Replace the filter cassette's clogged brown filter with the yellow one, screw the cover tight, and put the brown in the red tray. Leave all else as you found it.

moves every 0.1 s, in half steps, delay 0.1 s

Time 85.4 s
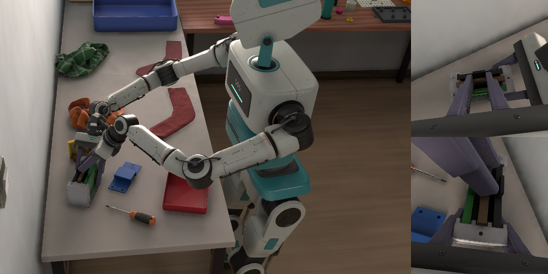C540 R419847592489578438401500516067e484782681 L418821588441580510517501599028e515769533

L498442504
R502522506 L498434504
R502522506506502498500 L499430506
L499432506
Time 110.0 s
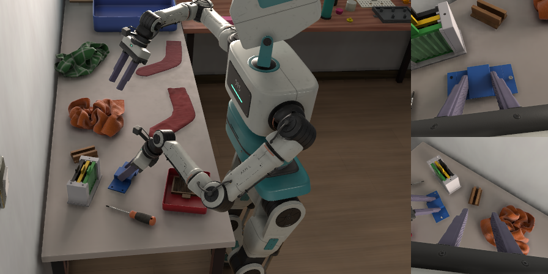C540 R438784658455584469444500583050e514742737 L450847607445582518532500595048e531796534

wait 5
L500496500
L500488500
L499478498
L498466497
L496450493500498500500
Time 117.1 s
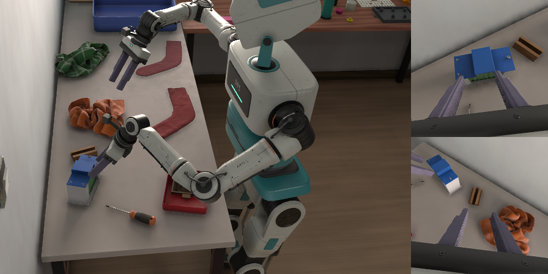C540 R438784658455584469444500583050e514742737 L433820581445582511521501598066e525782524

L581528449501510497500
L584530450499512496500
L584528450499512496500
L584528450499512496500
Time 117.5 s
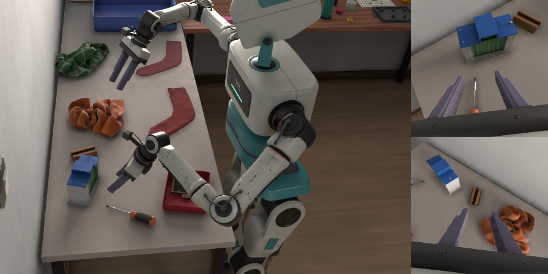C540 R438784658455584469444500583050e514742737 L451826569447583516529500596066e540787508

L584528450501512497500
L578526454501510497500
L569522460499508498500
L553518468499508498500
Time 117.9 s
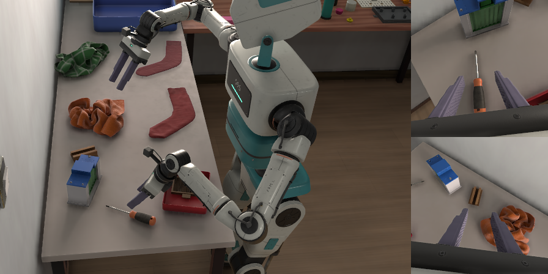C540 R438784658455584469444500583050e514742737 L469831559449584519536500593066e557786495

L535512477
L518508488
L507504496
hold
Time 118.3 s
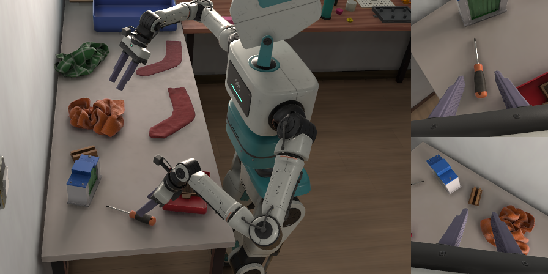C540 R438784658455584469444500583050e514742737 L474833555450584521538500592066e563785492

hold
L494506502500502500493
L489516502
L482528505500500500493
L477538505
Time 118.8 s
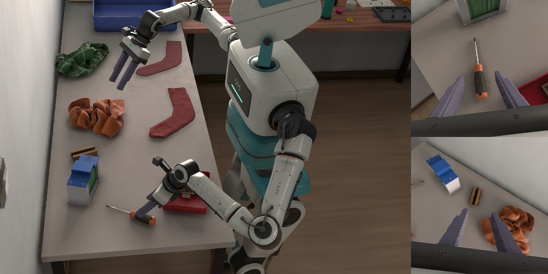C540 R438784658455584469444500583050e514742737 L472836556451584521539500592059e562787493

L475542509500500500495
L477540508
L479534509
L484526505
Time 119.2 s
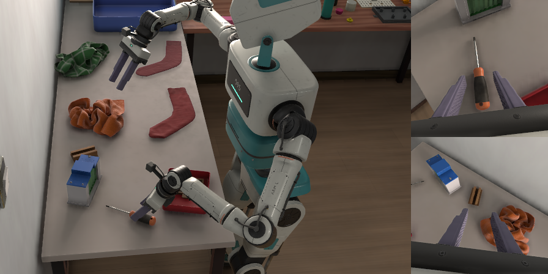C540 R438784658455584469444500583050e514742737 L467844558451585521539500592059e559790498

L491518504
L495510503
L497504502
hold
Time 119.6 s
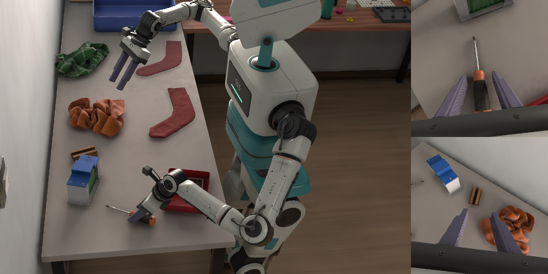C540 R438784658455584469444500583050e514742737 L465848559451584521539500592054e558791499

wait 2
R500500500500500500503 L502500499500500500460
L502500499500500500460
L500500500500500500460
hold
L500500500500500500460
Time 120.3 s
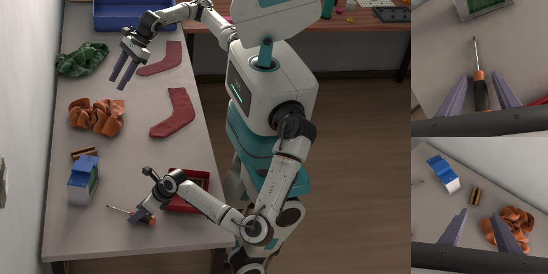C540 R438784658455584469444500583053e514742737 L465848559451584521539500592032e558791499

L500500500500500500473
hold
hold
R499498496504494502500 L500496500
R502498489509486506500 L500490500
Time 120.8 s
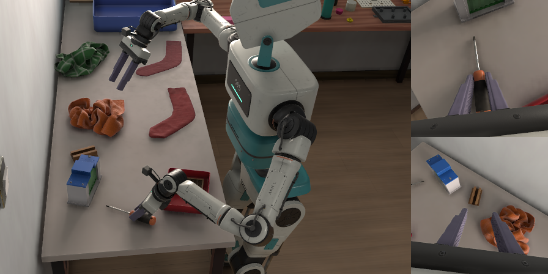C540 R438784658455584469442499582053e514742737 L465848559451585521539500592026e558791499

R507494474515472512500 L498476501502498499500
R511490459525456520500 L497462502505496497500
R513486446534440526500 L491446504510490493500
R515484435540428529500e454490470 L482432509518480488500e484492498
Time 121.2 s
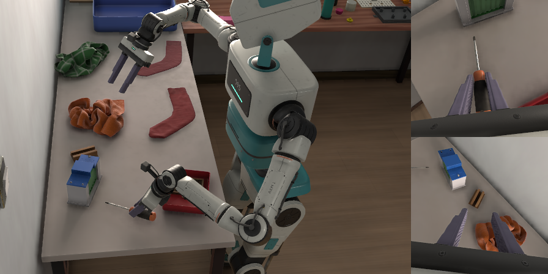C540 R440782650453583470421476557053e508742734 L464840559452585522535495594026e555789499

R516484430544424531500 L475422514526470481500e454482511
R518482429546422534500 L469418518533462474500
R518484429546422534500 L465414520538456470500
R518484429545422533500 L464412521539454468500
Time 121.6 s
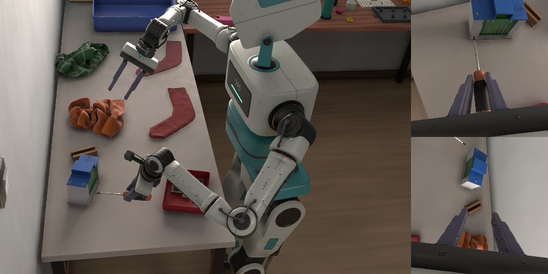C540 R444778634450582471416446492053e496740724 L457822563462587531504468595026e544785503

R518484429547422531500 L463410520536454467500
R518482429548424533500e453474440 L463412520534452464500
R518482429548424533500e457470435 L463412520533452462500
R519482430550424532500e462470434 L464410521530452461500
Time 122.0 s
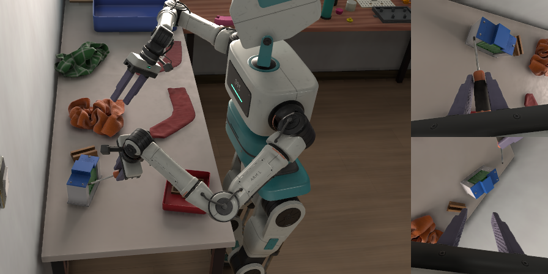C540 R447775618448580471455445430053e486735711 L449802567474587542460450577026e529776511

R517484431550424532500e467470431 L465416520525456462500
R518482429550424532500e471466430 L470428517523462466500
R518482429552424533500 L477444513516470473500
R518482429552426533500 L483460506510480482500
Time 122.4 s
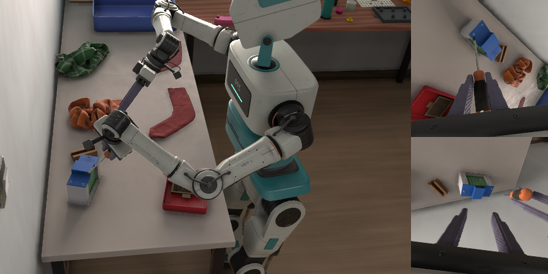C540 R451771602445579472516476404053e478727695 L443787571484585551428455552026e518764520

R518482429552426533500 L491478504506488491500
R519484430552426533500
R517484434550430529500 L500498500
R515484442544440526500 L500500500500500500500
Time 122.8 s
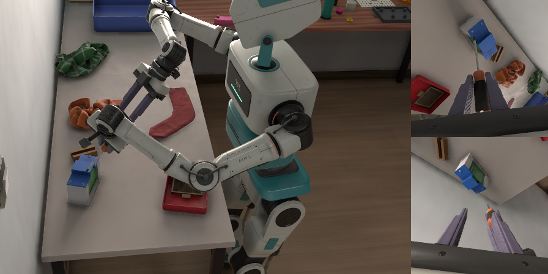C540 R454767586443577472565522427053e476719679 L442784572485584552423457547026e517762521

R511488455535452520500 L500500500
R508492468523468514500
R505496482513482508500
hold
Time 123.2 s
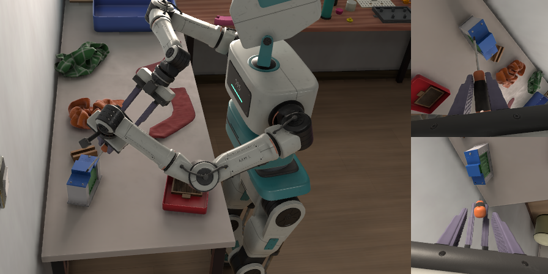C540 R456765579442576472578542453053e477715671 L442784572485584552423457547026e517762521

hold
hold
hold
R496504498
R491512494
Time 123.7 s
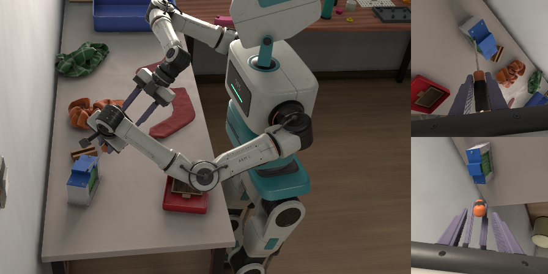C540 R456765579442576472578542453053e477715671 L442784572485584552423457547026e517762521

R485522491502500499500
R478530488
R472534487
R472534487500502500500 L500498500
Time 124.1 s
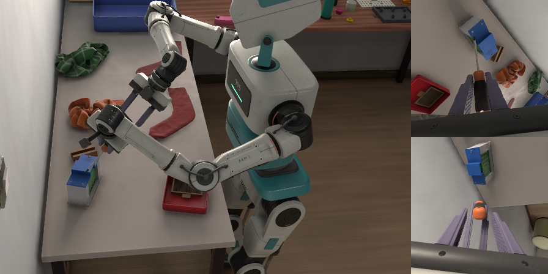C540 R452771577442577473578542454053e476719668 L442784572485584552423457547026e517762521

R476530489
R482526490
R487520494
R492512495
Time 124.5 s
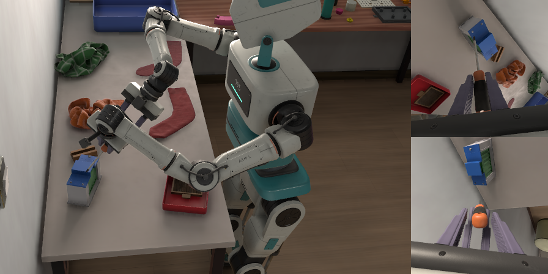C540 R447777574442577473578542453053e475722667 L442784572485584552423457547026e517762521

R496504498
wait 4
R500500500500500500460
R500500500500500500460
R500500500500500500460
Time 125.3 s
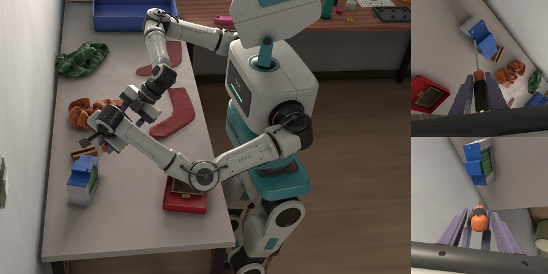C540 R446778574442577473578542453052e475723666 L442784572485584552423457547026e517762521

R500500500500500500460
R500500500500500500490
R500500500500500500490
R500500500500500500490
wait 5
L500500500500500500540
L500500500500500500540
L500500500500500500540
L500500500500500500540
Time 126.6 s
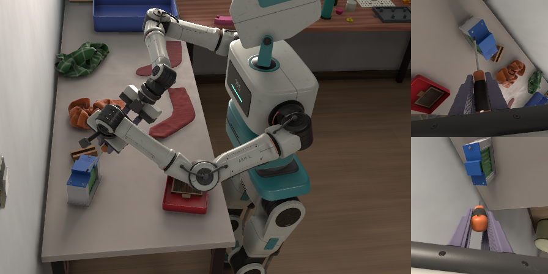C540 R446778574442577473578542453031e475723666 L442784572485584552423457547026e517762521

L500500500500500500540
L500500500500500500526
hold
hold
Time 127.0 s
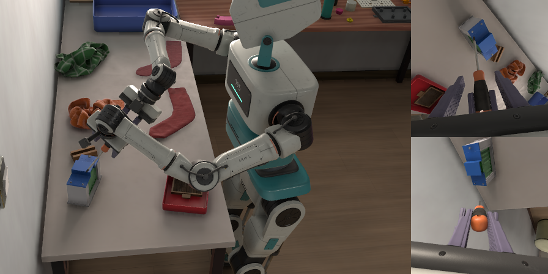C540 R446779574442577473578542453031e475723666 L442784572485584552423457547075e517762521

L501496497
L503488493
L505476485
R498498501497502499500 L508462476
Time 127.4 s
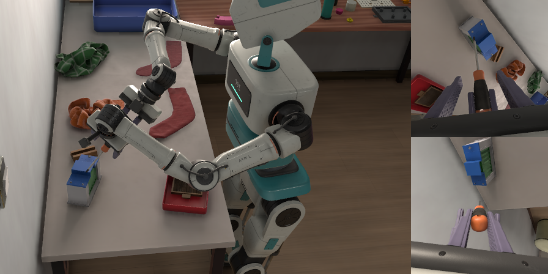C540 R446779574442577473578542453031e475723666 L442782571485584552423457547075e517760521

R496498505493510493500 L509456473
R492500510488522486500 L509456473e502468482
R485502517480538480500 L507462478e506468480
R478504524471554471500 L503474483
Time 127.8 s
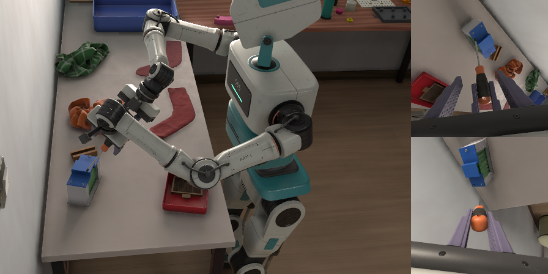C540 R445779576445579475574532441031e474724668 L444773565485584552423457547075e517754517

R474504529467566464500 L502488492
R471504533469572463500
R473506532470576465500 L500502500500502500500
R473504532471580466500 L498506504498504504500
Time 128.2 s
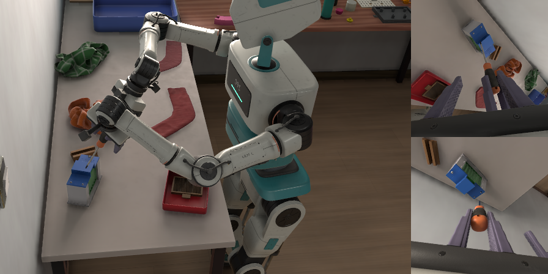C540 R439780582456588480537498407031e473729670 L444770563485584552423457547075e517752516

R471504533474580467500 L492518510493508512500
R471502533476582468500 L486534519486516523500
R471502533479584468500 L480550528478524536500
R473504532483584470500 L471568536470534546500
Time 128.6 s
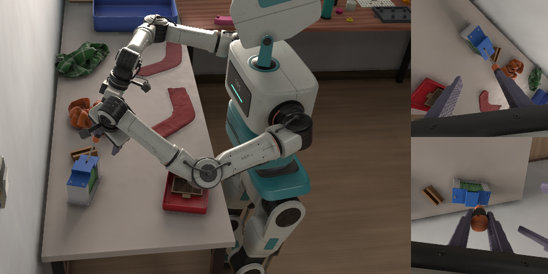C540 R433781590470594486472478407031e473731670 L442776566479586547434452558075e518758516

R473502532487586473500 L466578544462540551500
R473502532491586475500 L464580547456542553500
R471502533494588476500 L464580547452542551500
R471502533497588478500 L464582547449540546500
